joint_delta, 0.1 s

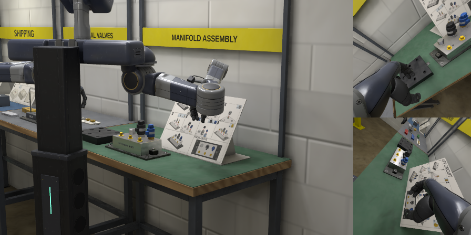R joints 94 82 -78 109 109 -75 -40, 374 -314 199, -1 0 -100, 59 81 0, 43, tips 15 18 124, 24 75 125, 6 76 125, -10 40 66, -22 39 59. L joints 94 89 -85 110 97 -58 -10, 421 350 195, 0 0 -100, -92 40 0, 50, tips 15 -14 124, 23 -80 126, 6 -79 125, -10 -40 66, -21 -39 59. Torso joints 661. Base. Camera -1443 -1138 571, 88 45 -18, 45 -89 0

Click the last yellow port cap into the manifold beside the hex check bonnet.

R501499499500499500499499t500500500m500500500r500500499l500500499 L503464524460536451384499t500500500i500500500m500500500r500500500l500500500 T501 B500500500
